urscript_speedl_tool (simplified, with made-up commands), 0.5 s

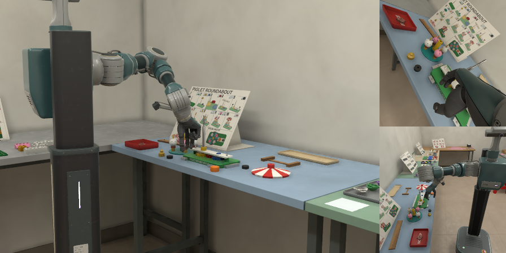R -14 355 1809, 1 100 0, 37 0 93, 48, tips 15 16 124, 23 78 126, 6 78 125, -10 40 66, -22 39 59. Base. Camera 424, 0 15 99, 100 0 0

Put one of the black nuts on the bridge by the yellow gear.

speedl(in_tool([0.158, 0.110, 0.046, 0.00, -0.01, -0.94]), a=5)
rq_move(129)
set_thumb([0.000, 0.000, 0.000])
set_index([0.000, 0.000, 0.000])
set_middle([0.000, 0.000, 0.000])
set_ring([0.000, 0.000, 0.000])
set_little([0.000, 0.000, 0.000])
set_base([0.000, 0.000, 0.000])
